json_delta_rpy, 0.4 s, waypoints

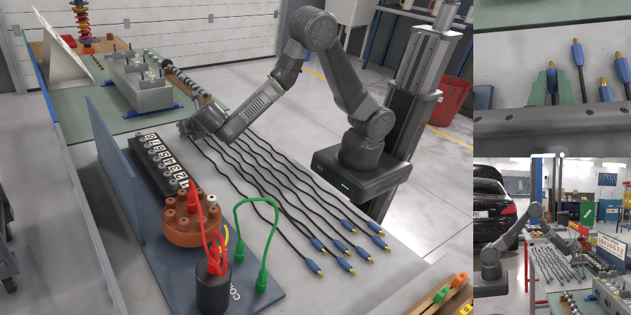R 619 -320 17, 0 -77 -64, -100 0 0, 14. Base. Camera 1021 575 590, -47 -68 -57, -84 53 6

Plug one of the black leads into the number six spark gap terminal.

{"arm": {"position": {"x": 8.5, "y": 13.1, "z": 50.0}, "rotation": {"roll": 19.7, "pitch": -0.8, "yaw": -17.1}, "grip": 0.00}, "base": {"forward": 0.0, "left": 0.2, "turn_left": 0.0}}
